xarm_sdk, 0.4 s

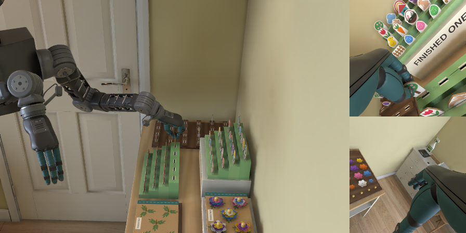R 611 69 463, 0 0 -100, 100 0 0, 96, tips 15 -12 123, 21 106 124, 4 106 125, -13 107 122. L 234 652 145, -16 22 -96, -50 -86 -12, 0, tips 15 -38 124, 24 -51 125, 6 -53 125, -11 -43 56. Base. Camera 1518 -62 1151, -74 41 -53, 48 88 1
right.set_servo_cartesian([611.1, 69.0, 463.2, -180.0, 0.0, 90.0])
right.set_gripper_position(850)
right.move_thumb(14.9, -12.0, 123.1)
right.move_index(21.1, 105.6, 124.2)
right.move_middle(3.9, 106.3, 125.3)
right.move_ring(-12.5, 106.7, 121.6)
left.set_servo_cartesian([233.6, 652.4, 144.5, -173.1, 14.3, -28.3])
left.set_gripper_position(0)
left.move_thumb(15.0, -38.2, 123.5)
left.move_index(24.0, -51.5, 125.2)
left.move_middle(5.9, -52.6, 124.6)
left.move_ring(-10.7, -42.8, 55.9)
base.move(0.0, 0.0, 0.0)

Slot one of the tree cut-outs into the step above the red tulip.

right.set_servo_cartesian([611.1, 68.9, 463.0, -180.0, 0.0, 90.0])
left.set_servo_cartesian([232.7, 654.0, 137.2, -173.1, 14.2, -27.0])
left.set_gripper_position(2)
left.move_thumb(16.1, -47.5, 120.4)
left.move_index(22.7, -46.8, 123.4)
left.move_middle(5.6, -49.2, 122.5)
left.move_ring(-10.7, -42.8, 55.8)
base.move(0.1, 0.2, 0.0)
